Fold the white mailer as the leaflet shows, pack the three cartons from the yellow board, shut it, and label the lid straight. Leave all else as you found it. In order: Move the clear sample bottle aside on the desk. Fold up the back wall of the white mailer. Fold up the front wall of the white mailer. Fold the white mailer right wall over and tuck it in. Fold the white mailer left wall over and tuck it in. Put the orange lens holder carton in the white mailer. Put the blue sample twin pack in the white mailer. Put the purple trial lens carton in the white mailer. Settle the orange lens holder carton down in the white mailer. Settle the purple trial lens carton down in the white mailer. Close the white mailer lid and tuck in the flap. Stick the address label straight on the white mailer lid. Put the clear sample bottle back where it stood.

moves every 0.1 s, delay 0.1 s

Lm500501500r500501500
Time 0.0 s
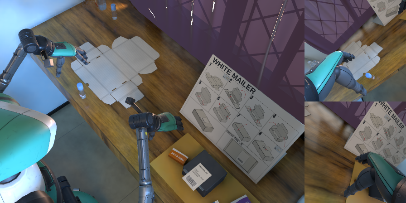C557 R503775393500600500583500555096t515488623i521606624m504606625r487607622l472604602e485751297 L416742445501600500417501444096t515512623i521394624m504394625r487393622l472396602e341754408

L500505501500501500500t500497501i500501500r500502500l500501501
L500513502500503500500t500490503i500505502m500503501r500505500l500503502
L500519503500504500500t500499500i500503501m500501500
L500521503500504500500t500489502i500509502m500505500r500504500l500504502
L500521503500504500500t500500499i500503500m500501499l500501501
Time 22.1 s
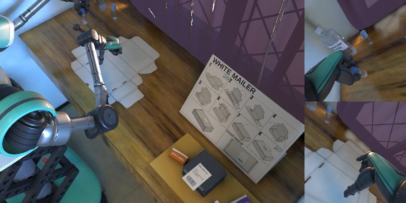C557 R447775489500600500571500571071t515488623i516605624m506543575r490540568l478538564e448751391 L407779565500600500438500422016t515470625i520438625m504438625r488443622l472441609e330751492

Rr500500499l501501497 Lt501493498i500504499m500502499
Rr500500499l501500498 Lt500499500i500501500m500501500
Rl500501498 Lt500501500i500499500m500499500r500499500l500499500
Lt500502500i500498500m500498500r500498500l500498500
Lt500502500i500498500m500497500r500497500l500497500
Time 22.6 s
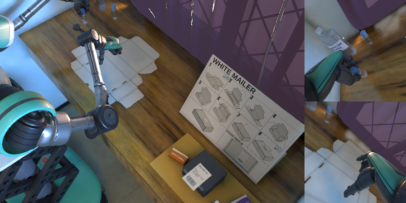C557 R447775489500600500571500571072t515488623i516605624m506543574r490540566l479539560e448751391 L407779565500600500438500422019t515471625i521437626m504437625r488443622l472440609e330751492

Lt500502500i500497500m500497500r500497500l500497500
Lt500506500i500493500m500493500r500490500l500491500
Lt500510500i500488500m500489500r500487500l500489501
Lt500510499i500489500m500489500l500487500
Lr500489500l501489499
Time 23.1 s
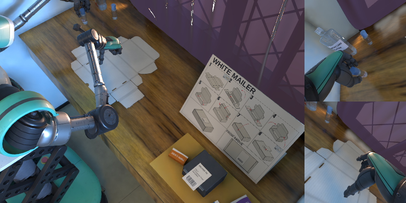C557 R447775489500600500571500571072t515488623i516605624m506543574r490540566l479539560e448751391 L407779565500600500438500422037t514479625i521427626m504427625r488431622l472429610e330751492

hold
Lt501501500
Ll500499500
hold
L499494499
L499479499
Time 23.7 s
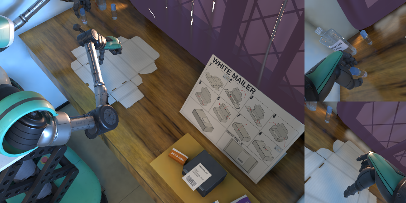C557 R447775489500600500571500571072t515488623i516605624m506543574r490540566l479539560e448751391 L407779565500600500438499422046t515484624i521423626m504423625r488422622l473420609e330751492

R507499501499502501500t500501500i500499500 L500466498501501500500t500501500r500499500l500499500
R526498503497508505500t500508502i500492502m500500499r500500499l500500499 L502464495501503500500
R543497504495512508500t500503501i500497501m500501500r499500500l500500499 L505474487502507500500t500503500i500497500m500497500r500497500l500497500
R551497505494514509500t500502501i500498501l501500500 L510488476503512500500
R552497505494515509500t500502501i500497501l500500501 L513499466504517500500t500503500i500496500m500496500r500497500l500497500
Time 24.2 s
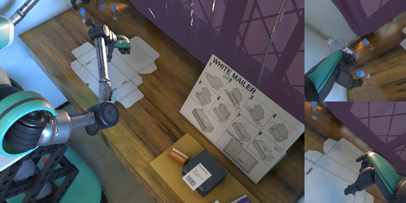C557 R459775490492600495578510561065t515492624i516601625m506544574r490540566l479539559e449749394 L408765561500600503433502426049t515485624i521421626m504421625r488420622l473418609e330748494

R552497505495515509500t500508502i500491502m500500499r500500499l500500499 L513502462505519500500t500504500i500496500m500496500r500496500l500497500
R551497505495514508500t500504500i500497500m500499500r501500500l501500500 L512501463505519500500l500497500
R548498505495513508500i500499499l501500500 L512502466504517500500t500505500i500496500m500496500r500495500l500496500
R543498505496512507500t500499499l500500501 L511502469504516500500t500501500i500499500m500499500r500499500l500499500
R529499503498508504500t500505501i500493501m500500499l500500499 L512503468504517500500t500505500i500495500m500495500r500495500l500495500
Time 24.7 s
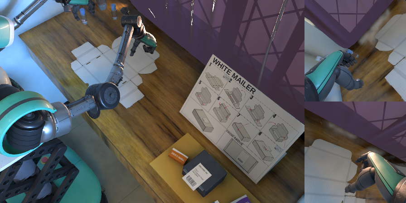C557 R484774492473596489588529538058t515497625i516596626m506543574r490540566l479539559e450734405 L414766543502599512413507451060t515491624i521416626m503416625r488415622l472413609e324753491

Rt500501500i499500500m500501500l499500500 L512502465504518499500t500501500i500498500m501498500r500499500l500499500
R502499500500501499500l501500500 L513502462504519499500t500505500i500495500m501495500r500495500l500495499
Rl500500501 L513502462505519500500t500504500
L513502462505519500500m500497500
Ri500501500 L513502463505519500500
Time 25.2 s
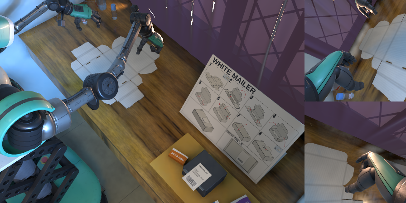C557 R489773492471595489589531533057t515498625i515596626m506544574r491540566l479539560e449726410 L421767525507598519402511483070t515496625i521411626m504411625r488410622l472407608e321755488

L513503463505520500500
L513502463505520500500
L512502463505519500500
L512502463505519500500
L513502463505519500500
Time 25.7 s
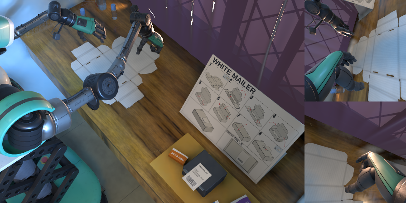C557 R489773492471595489589531533058t515498625i515597626m506544574r491540566l478539560e449726410 L427768506515596525402510518071t515497625i521410626m504410625r488410622l472407608e321757486

L513502463505519500500
L513502463505519500500
L512502463505519500500
L512502463505519499500
L512503463505520500500
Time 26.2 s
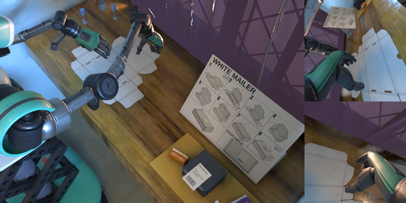C557 R489773492471595489589531533058t515498625i515597626m506544574r491540566l478539560e449726410 L434769487524593528414507551071t515497625i521410626m504410625r488410622l472407608e326757486

L513503464505520500500
L513502465505519500500
L508501475503513500500
L503500489
hold
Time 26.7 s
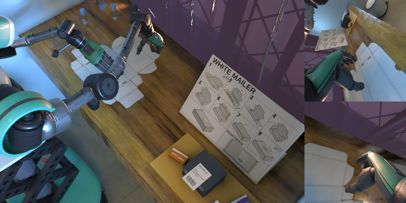C557 R490773492471595489589531533058t515498625i515597626m506544574r491540566l478539560e449726410 L440771471532591527433501574071t515497625i521410626m504410625r488410622l472407608e333757485

hold
hold
Lt500501500i500498500m500503499
Lt500505500i498493500m500521493r500510499l501505502
Lt500511500i496488499m501538476r500534486l504529501
Lt500513499i495487498m501540462r502548463l507551484
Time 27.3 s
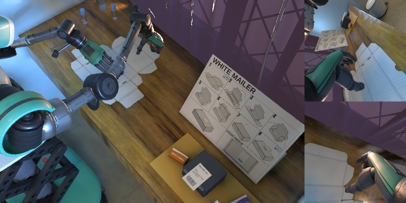C557 R489773492471595489589531533058t515498625i515597626m506544574r491540566l478539560e449726410 L440771471532591527433502574071t515498625i520408626m504416624r488411622l472408608e334758485

Lt500510498m501525461r503537450l506547459
Lm501509473r502516460l502523454
Lm501502487l500504469
Lm500501494l500498490
Lr500500498l501500498
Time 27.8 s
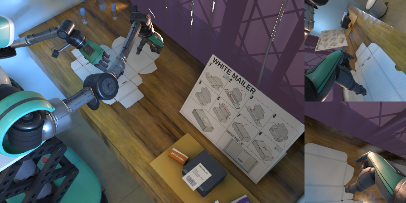C557 R489773492471595489589531533058t515498625i515597626m506544574r491540566l478539560e449726410 L440771471532591527433502574071t515511623i516395624m506456577r490460568l478462564e334758485

Lm500500499l501500498
hold
hold
R501503500 L496515504t500498501i499502501l500500499
R502506500t500503501i501496501 L492529508t500496502
R502508501t500519501i501481502m500499498r500501498l501500498 L493529506t501494502i500501500l500499499
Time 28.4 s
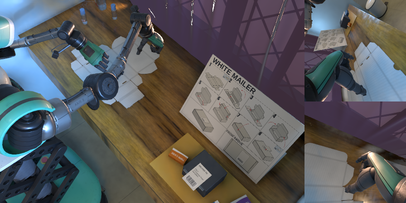C557 R490774492471595489589531533057t515498625i515596626m506544574r491540566l478539560e449726410 L439775472532591527433502574070t515511623i515396624m506456574r490460566l479461561e332758485

R502508501t500503500i500497500m500499500r499500500l501500500 L499518501t500487502i500507502m500500499r500500499l500499498
R503509501i500501499 L502512498t500497500i500505501m500501500l500500499
R503510500t500495498i500506498m500500501r500500501l500500501 L502511497t500495501i500510502m500500499
R502511500t500499498i500500498 L502511498t501484502i501521502m500500498r500500498l500500498
R501511501t500502497i500497496 L502511498t500498499i500502499m500499500r500500501l501500500
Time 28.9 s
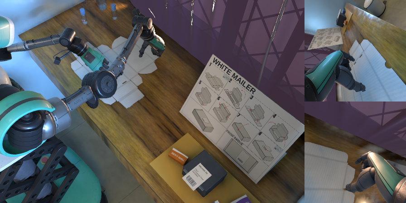C557 R491779493471595489589531533049t515503625i515591626m506543574r490540566l479539560e448726411 L438784472532591527433502574056t515502625i515405626m506457574r490460565l478461559e328760483

R501512501t500504493i500495492e500497501 L502511498i500498499m500500501r500500501
R501511500t500504493i500496492e500497501 L502511497i499494498
R502512499t499503494i499496492e499498502 L502511497t500501500i500499500l500500501
R501512500t500506491i500496493e496497504 L502510497t500490501i500510501m500500499r500500499l500500499
R501512501t500507495i500497499e495495506 L501507499t500497500i500501500m500500501r500500501l500500501
